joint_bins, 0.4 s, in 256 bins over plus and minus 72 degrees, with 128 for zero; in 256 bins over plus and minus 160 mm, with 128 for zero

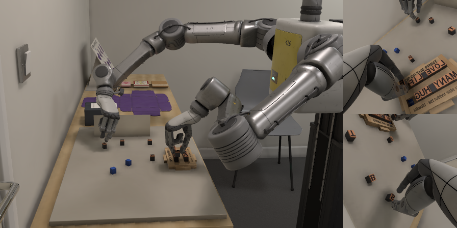R joints 84 40 -119 58 -7 50 47, 726 -116 60, 28 13 -95, -43 90 0, 9, tips 16 33 134, 17 69 135, 7 47 80, -11 43 71. L joints 54 38 -82 136 20 -102 102, 481 47 72, 0 0 -100, -100 0 0, 4, tips 16 -35 134, 17 -63 136, 7 -48 75, -10 -44 66. Torso joints 717. Base. Camera 646 1223 577, -11 -95 -31, -99 11 3

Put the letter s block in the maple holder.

126 126 128 127 128 127 127 28 128 127 128 128 130 128 128 128 128 128 128 128 126 127 127 125 126 128 130 0 128 128 128 128 128 128 128 128 128 128 128 128 128 128 128 128
